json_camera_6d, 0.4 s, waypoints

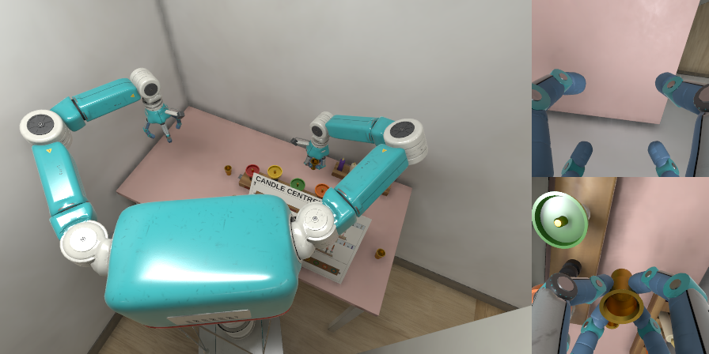R 187 -54 1205, 0 54 84, 83 -46 30, 22, tips 0 -17 122, 18 0 122, 0 18 123, -17 0 122. L -355 -164 1108, 0 53 85, 47 75 -47, 78, tips 0 45 123, 45 0 123, 0 -45 123, -45 0 123. Base. Camera 1177, 0 -54 -84
{"right": {"position": [0.187, -0.054, 1.205], "rotation": [-0.553, -0.702, 0.448, 0.833, -0.463, 0.302], "gripper": 0.022, "thumb": [0.000, -0.017, 0.122], "index": [0.018, 0.000, 0.122], "middle": [0.000, 0.018, 0.123], "ring": [-0.017, 0.000, 0.122]}, "left": {"position": [-0.355, -0.164, 1.108], "rotation": [0.884, -0.397, 0.247, 0.467, 0.747, -0.473], "gripper": 0.078, "thumb": [0.000, 0.045, 0.123], "index": [0.045, 0.000, 0.123], "middle": [0.000, -0.045, 0.123], "ring": [-0.045, 0.000, 0.123]}, "base": [0.000, 0.000, 0.000]}

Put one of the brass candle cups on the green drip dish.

{"right": {"position": [0.131, -0.016, 1.166], "rotation": [-0.552, -0.701, 0.451, 0.834, -0.461, 0.303], "gripper": 0.007, "thumb": [0.000, 0.011, 0.104], "index": [-0.017, 0.000, 0.095], "middle": [0.000, -0.020, 0.093], "ring": [0.020, 0.000, 0.092]}, "left": {"position": [-0.356, -0.163, 1.108], "rotation": [0.884, -0.397, 0.246, 0.467, 0.747, -0.472], "gripper": 0.078, "thumb": [0.000, 0.046, 0.123], "index": [0.045, 0.000, 0.123], "middle": [0.000, -0.046, 0.123], "ring": [-0.045, 0.000, 0.123]}, "base": [0.000, 0.000, 0.000]}
